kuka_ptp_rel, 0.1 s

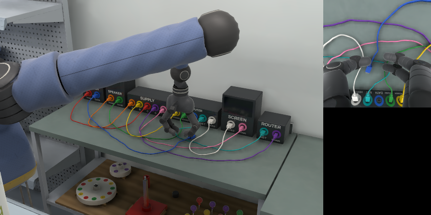R joints 112 45 -124 110 -67 8 50, 726 -299 39, 1 1 -100, -21 98 1, 27, tips 0 -26 158, 15 24 160, -15 24 160. Torso joints 675. Base. Camera -396 -1181 824, 68 60 -42, 65 -76 -2

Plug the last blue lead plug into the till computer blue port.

PTP_REL {A1 0.02, A2 0.00, A3 0.03, A4 -0.09, A5 -0.05, A6 0.06, A7 -0.09}
GRIP(28.0)
